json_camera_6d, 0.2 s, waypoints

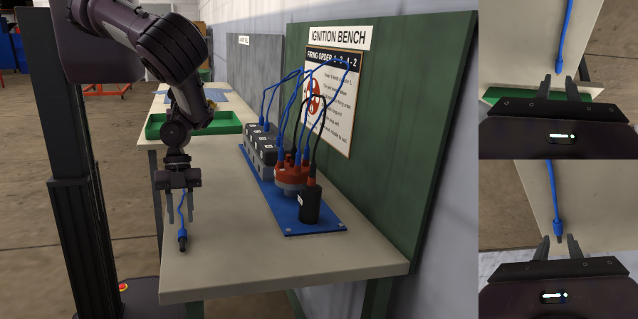R -144 144 800, 7 100 -4, 99 -6 16, 35. L -267 -124 1479, -7 69 72, -99 6 -16, 28. Base. Camera 487, 0 -93 -37
{"right": {"position": [-0.144, 0.144, 0.800], "rotation": [-0.153, 0.050, 0.987, 0.986, -0.062, 0.156], "gripper": 0.035}, "left": {"position": [-0.267, -0.124, 1.479], "rotation": [0.150, 0.722, -0.676, -0.986, 0.059, -0.157], "gripper": 0.028}, "base": [0.000, 0.000, 0.000]}

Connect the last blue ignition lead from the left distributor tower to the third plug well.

{"right": {"position": [-0.143, 0.148, 0.801], "rotation": [-0.153, 0.050, 0.987, 0.986, -0.062, 0.156], "gripper": 0.035}, "left": {"position": [-0.267, -0.120, 1.481], "rotation": [0.150, 0.721, -0.676, -0.986, 0.058, -0.157], "gripper": 0.028}, "base": [0.000, 0.000, 0.000]}
